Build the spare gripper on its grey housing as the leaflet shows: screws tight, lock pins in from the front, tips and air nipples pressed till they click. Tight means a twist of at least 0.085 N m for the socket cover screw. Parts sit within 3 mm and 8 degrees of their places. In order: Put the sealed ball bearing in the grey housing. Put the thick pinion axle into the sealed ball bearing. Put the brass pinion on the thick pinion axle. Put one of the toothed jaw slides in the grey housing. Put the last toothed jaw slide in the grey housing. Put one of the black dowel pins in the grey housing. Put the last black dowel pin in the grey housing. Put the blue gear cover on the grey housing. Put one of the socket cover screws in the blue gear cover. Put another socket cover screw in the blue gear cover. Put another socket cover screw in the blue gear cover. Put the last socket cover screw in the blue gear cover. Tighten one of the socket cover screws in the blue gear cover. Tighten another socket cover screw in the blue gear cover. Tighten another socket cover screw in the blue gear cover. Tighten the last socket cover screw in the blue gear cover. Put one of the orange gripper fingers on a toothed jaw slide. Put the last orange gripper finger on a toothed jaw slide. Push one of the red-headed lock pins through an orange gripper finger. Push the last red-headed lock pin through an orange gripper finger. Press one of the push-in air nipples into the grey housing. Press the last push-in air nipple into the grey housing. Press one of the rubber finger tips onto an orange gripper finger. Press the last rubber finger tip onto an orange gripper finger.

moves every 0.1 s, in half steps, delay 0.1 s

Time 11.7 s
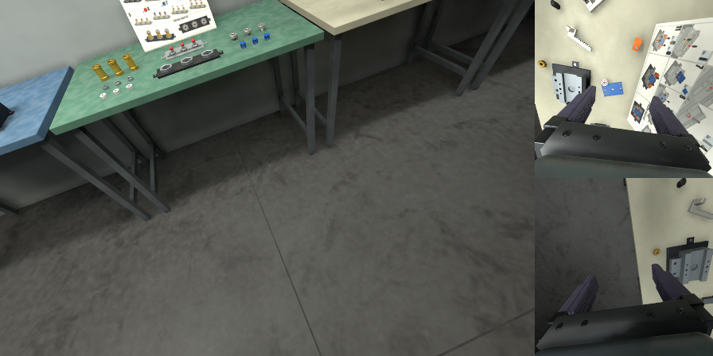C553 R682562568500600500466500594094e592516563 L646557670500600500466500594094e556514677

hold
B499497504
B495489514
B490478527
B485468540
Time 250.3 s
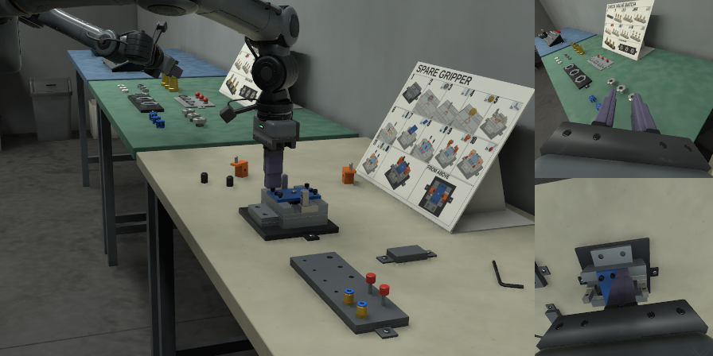C516 R497597563500600500473500596000e457502508 L430567749531538587584532456029e334524739

R500510500500564500500
hold
hold
hold
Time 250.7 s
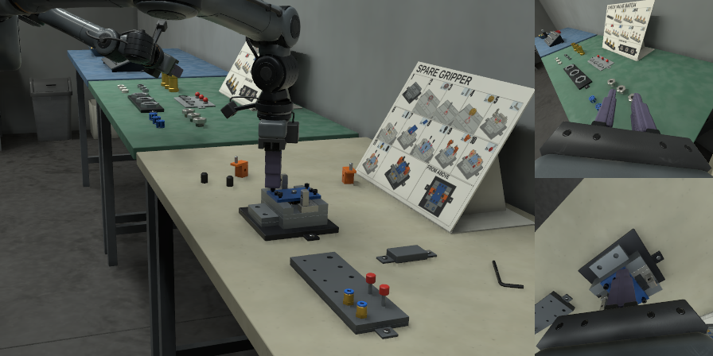C516 R497597563500600500511500599000e457503507 L430567749531538587584532456029e334523739

hold
R500502500
R500496500500494500500
R500496500500456500500
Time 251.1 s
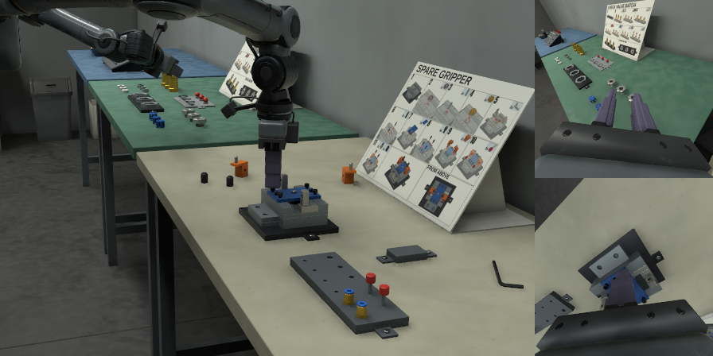C516 R497597563500600500510500599000e457503507 L430567749531538587584532456029e334523739

R502498500500414500500
R502500500500396500500e500480502
R500498502500394500500
R500498500500394500500
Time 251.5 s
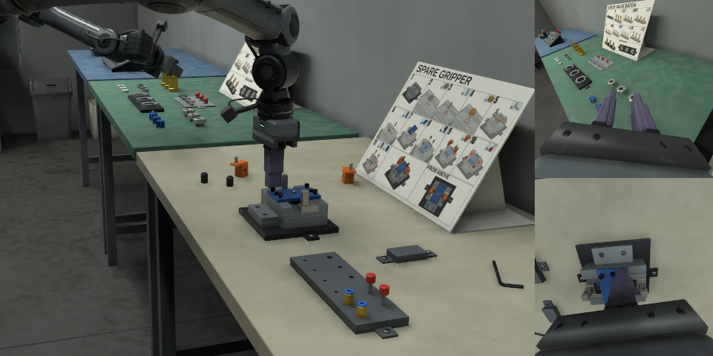C516 R498596563500600500450500587000e457501508 L430567749531538587584532456029e334523739

R500500500500394500500e500480504
R500502500500394500500
R500500500500394500500
R500500500500394500500e500482506
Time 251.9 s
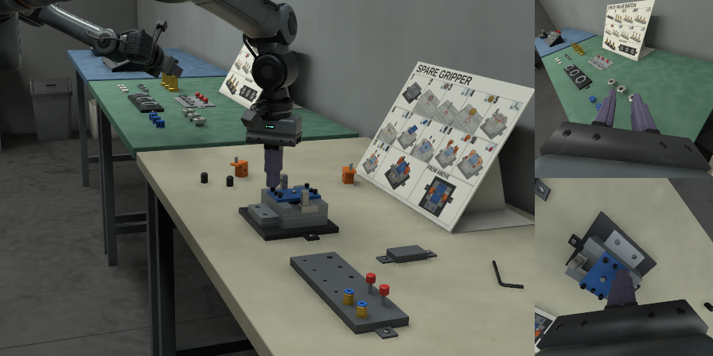C516 R498596563500600500403500523000e458497509 L430567749531538587584532456029e334523739

R500500500500394500500
R500500500500394500500
R500500500500394500500e500494504
R500500500500392500500
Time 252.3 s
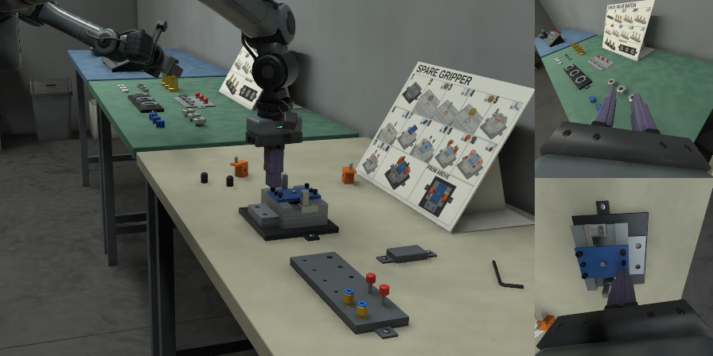C516 R498596563500600500416500446000e458493511 L430567749531538587584532456029e334523739

R500500500500392500500e500504498
R500500500500394500500
R500502498500394500500e500500500
R500500500500394500500
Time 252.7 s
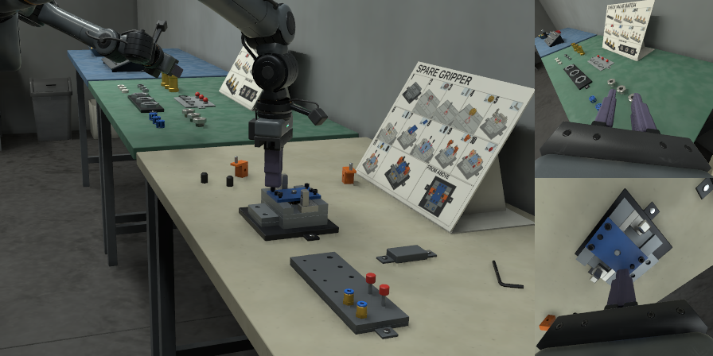C516 R498596563500600500481500402000e458493511 L430567749531538587584532456029e334523739

R500500500500394500500e500498500
R500498502500394500500e500504498
R500500500500394500500
R500500498500392500500e500506498
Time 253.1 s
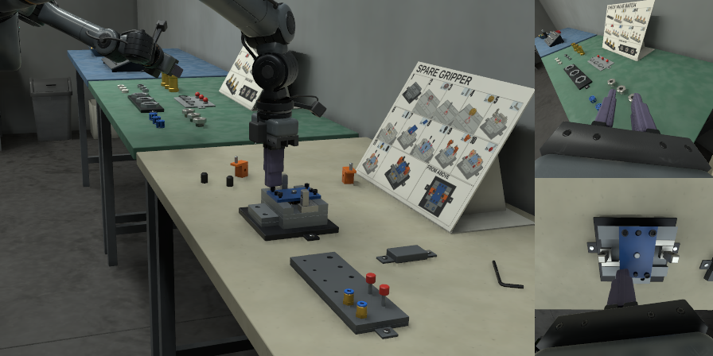C516 R498596563500600500558500419000e458493511 L430567749531538587584532456029e334523739

R500500500500392500500
R498502500500394500500e500502498
R500500502500394500500
R500500498500394500500e500500500
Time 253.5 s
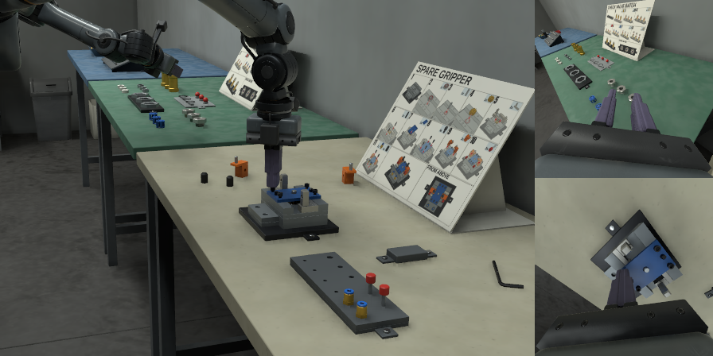C516 R497596563500600500599500486000e458493511 L430567749531538587584532456029e334523739

R500500500500392500500e500502500
R500500500500392500500
R500500500500400500500
R500506500500438500500
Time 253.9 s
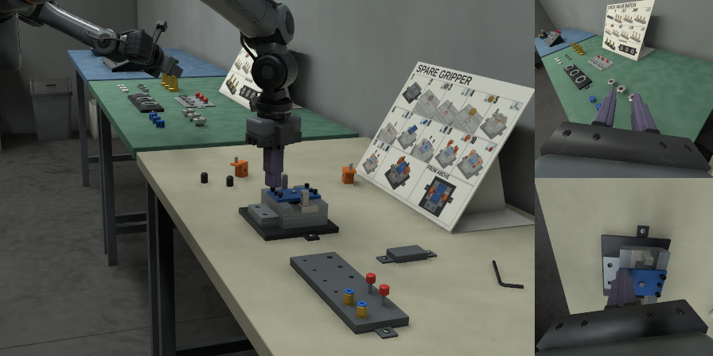C516 R497596563500600500578500562000e457492511 L430567749531538587584532456029e334523739

R498514500500486500500
R498512500500544500500
R498512500500588500500
R498512500500608500500
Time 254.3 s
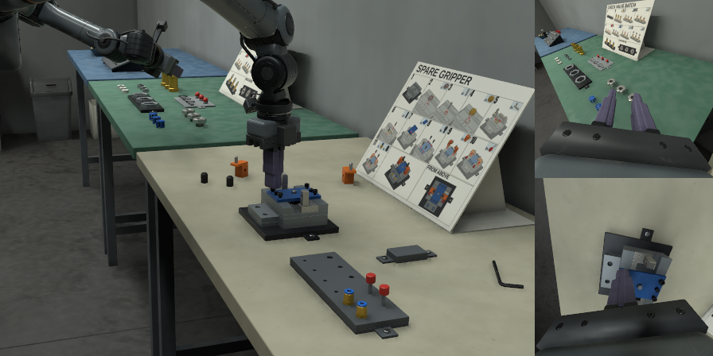C516 R497597563500600500581500558000e458492511 L430567749531538587584532456029e334523739

R498512500500612500500
R498512500500612500500
R498512500500610500500e500520492
R498512500502612500500e500510498
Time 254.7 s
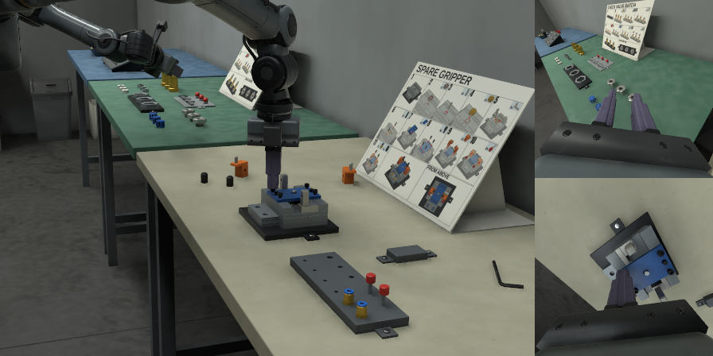C516 R498597563500600499598500480000e458497509 L430567749531538587584532456029e334523739

R498510502502612500500
R498510502500612500500
R498510502500612500500
R498510502500612500500
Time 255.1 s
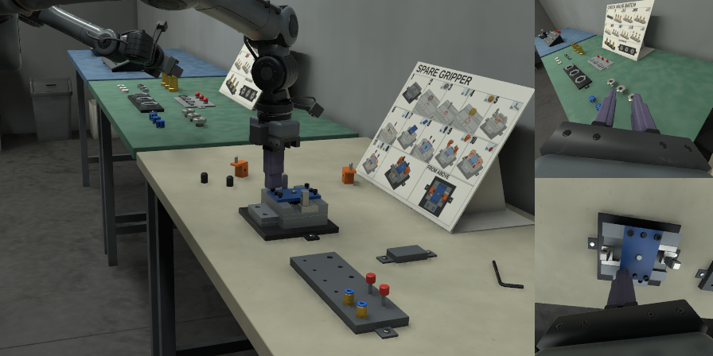C516 R498597563500600500552500414000e457500508 L430567749531538587584532456029e334523739

R498510502500612500500e500514496
R498510502502610500500e500500502
R498510502502610500500e500502498
R498510502500612500500e500504498
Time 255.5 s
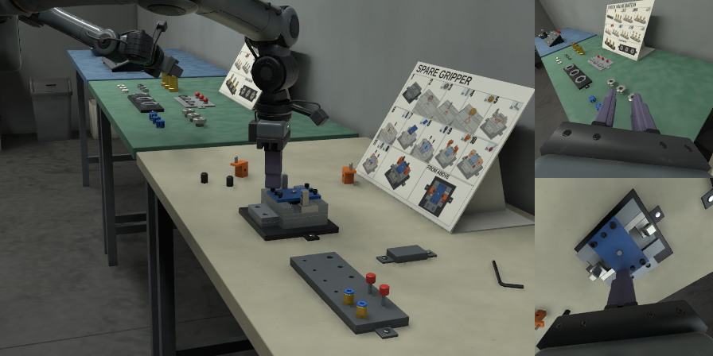C516 R497597563500600500472500404000e457502508 L430567749531538587584532456029e334523739

R498510502500612500500e500504500
R498510502500610500500e500510498
R498510502500612500500e502500504
R498510502500612500500e502500504
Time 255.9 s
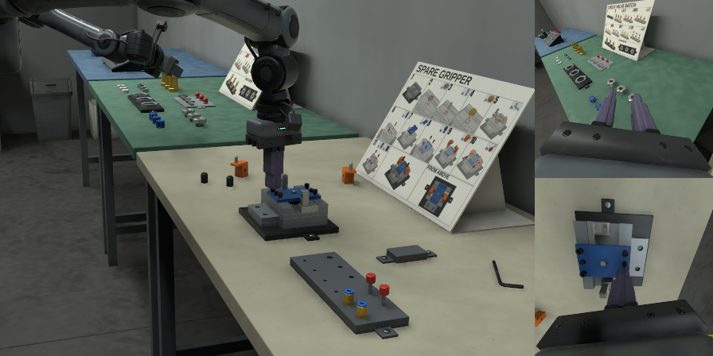C516 R497597563500600500410500456000e457502507 L430567749531538587584532456029e334524739

R498510502500610500500e500510498
R498510502502612500500e500504502
R498510502500612500500e500506500 Le500500500
R500510502500610500500e500504500
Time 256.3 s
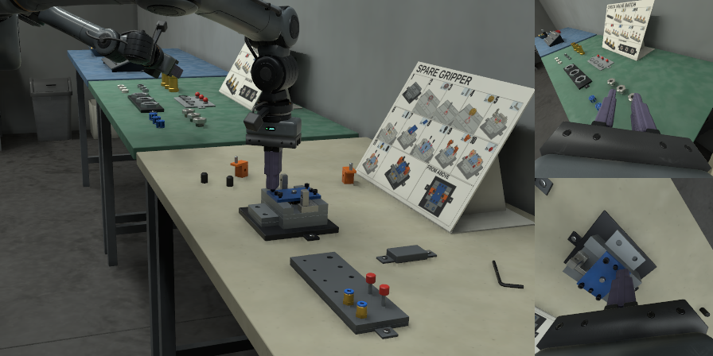C516 R497597563500600500407500537000e457502507 L430567749531538587584532456029e334523739

R500510502500610500500e500502498
R500510502500612500500e502508498
R500510502500612500500e500520498
R500510502500612498500e500520494
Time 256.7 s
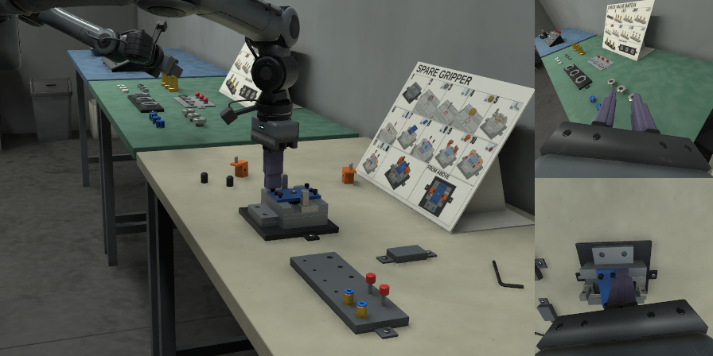C516 R497597563500600500464500593000e457502508 L430567749531538587584532456029e334523739

R500510502500602498500e500518496
R500510502502564500500
R500510502502524500500
hold
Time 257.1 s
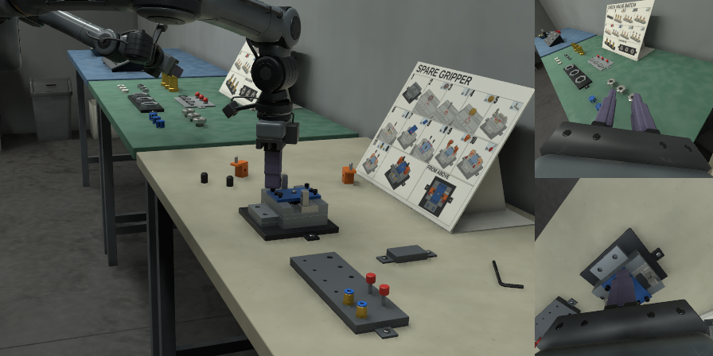C516 R497597563500600500522500598000e457505507 L430567749531538587584532456029e334523739

R500510500500502500500
R500508500
R500502500
R500496500500494500500
